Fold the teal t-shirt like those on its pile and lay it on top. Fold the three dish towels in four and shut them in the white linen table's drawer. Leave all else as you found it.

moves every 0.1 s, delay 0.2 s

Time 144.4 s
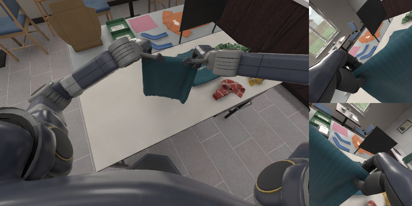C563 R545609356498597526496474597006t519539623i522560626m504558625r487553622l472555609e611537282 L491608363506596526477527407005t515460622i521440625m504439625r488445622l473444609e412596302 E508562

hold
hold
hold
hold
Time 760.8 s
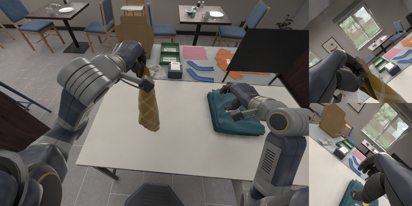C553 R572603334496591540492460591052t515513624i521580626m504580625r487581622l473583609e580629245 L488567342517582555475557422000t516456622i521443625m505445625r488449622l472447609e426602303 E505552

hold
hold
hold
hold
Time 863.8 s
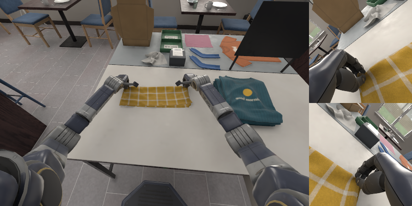C553 R550652403499597523494477597000t516545622i522556625m505555624r488551622l472553609e576607291 L454652400499597524500524403000t516457622i521444625m504445624r488449622l472447609e418610291 E505552

hold
Rt501510496i499491497m500497499 Lt501487495i499509497m500503499
R500499500t501508497i499493497m500498499 L501499500t501489496
R500499501499500500500t501507498i499493498 L501499501499500500500t501490496i499508497m500502499
R500499502497500500500t500501500i499496499m500500499r500503500l500503500 L500499502498500500500t501496498i500504498m501500500r500497500l500497500
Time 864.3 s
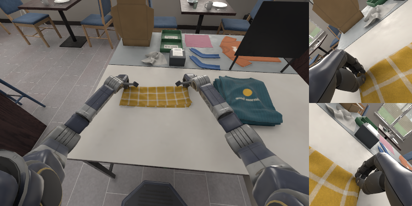C553 R550652403499597524494476597000t515545622i522556625m504555625r488551622l472553609e576607290 L454652400499597524500524403000t515457622i521444625m504445624r488449622l472447609e418610291 E505552

R500499502497500500500t500491502i499503500m500505501r500508500l500507500 L500499502497500500500t500506501i500497500m500495501r500491500l500492500
R500499502497500500500t500487502i500506500m500506501l500510500 L500499502497500500500t500510502i500494500m500493501l500492500
R500498502t500487502i500508500m500507501r500509500l499509500 L500498502497500500500t500513502i500492501m500491501r500491500l501490500
R500498501498500500500t500491501i500507500m500506500r500507500l500507500 L499498502497500500500t500510501i500493500r500493500l500493500
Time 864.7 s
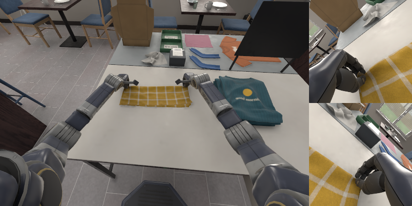C553 R550652404499598520494480598001t515541623i521556625m504558625r488556622l472558609e575605293 L454652401500598520500520402002t515460623i521443625m504443625r488443622l472442609e419608293 E505552

R501498501497500500500t500494500i500505500m500505500r500507500l501506500 L500498502498500500500t500507500i500495500m500495500r500493500l500493500
R501498502497500500500t500495500i500505500m500505500r500506500l501505500 L500499502498500500500t500505500i500496500m500496500r500495500l500495500
R500496502497500500500t500495500i500505500m500505500r500506500l500505500 L499496502497500500500t500505500i500495500m500495500r500494500l500494500
R500492502497500500500t500495500i500504500m500505500l500505500 L498491502497501500500i500496500m500496500
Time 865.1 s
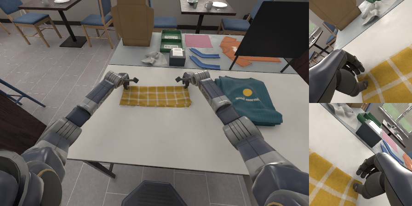C553 R550652406499599516494484598021t515529624i521565625m504565625r488565622l472568609e574602295 L454652402500599516500516401022t515472624i521435625m504435625r488434622l472432609e419606296 E505552

R502484502498500500500t500494500i500505500m500505500r500505500l500505500 L498483501497502500500t500505500i500495500m500495500r500495500l500495500
R503472501498500500500m500504500l500504500 L497472501497502500500i500496500m500496500
R504465499498500500500t500496500i500504500m500503500r500504500l500503500 L497467501498503500500t500504500i500496500m500496500r500497500l500497500
R504469497r500502500l500502500 L499473499499504500500i500498500m500498500
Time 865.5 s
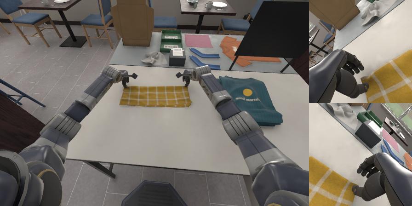C553 R550647407499599512494488599033t515523624i521571625m504571625r488572622l472574609e573598298 L453646403500599511498511401033t515477624i521429625m504429625r488428622l472426609e419603299 E505552

R505475495501501500500t500498500m500502500r500502500l500502500 L500481498499505500500t500502500i500498500m500498500r500498500l500498500
R506477493502501500500 L501484498500506500500i500499500m500499500e495490504
R506478490t500498500i500501500r500501500 L501485498500506500500t500502500i500499500m500499500l500498500
R505479487501501500500t500499500l500501500e513500495 L501486497500506501500r500499500
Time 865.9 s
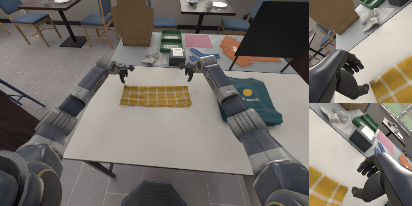C553 R552634406499599512495488599039t515520624i521574625m504574625r488575622l472576609e576595299 L452636403501600509491510401039t515480624i521426625m504426625r487425622l472424609e417598301 E505552

R505479485502501500500t500498500i500502500m500501500r500501500l500502500 L502487496499506500500i500499500m500499500r500499500
R506479482502500500500t500499500 L502487496499506500500r500499500
R507480479502500500500t500499500m500502500r500502500 L502487495500506500500t500501500i500498500m500498500r500499500l500499500
R507481477r500501500 L503488494500506500500i500499500m500499500r500499500
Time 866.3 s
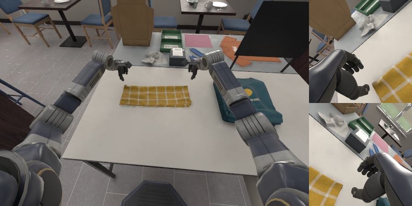C553 R555625401500599515496485599042t515518624i521575625m504575625r488576622l472578609e582596296 L453630402501600509482509402042t515482624i521425625m504425625r487424622l472422609e415595302 E505552

R506481475501501500500t500498500i500501500r500502500l500501500 L504489494500506500500t500502500i500499500m500499500r500498500l500498500
R507482473502501500500r500501500 L505490494500506500500i500499500m500499500
R507484470i500502500m500501500r500501500l500502500 L505491493499506500500
R507485467501500500500r500501500 L505492492499506500500i500499500m500499500r500499500
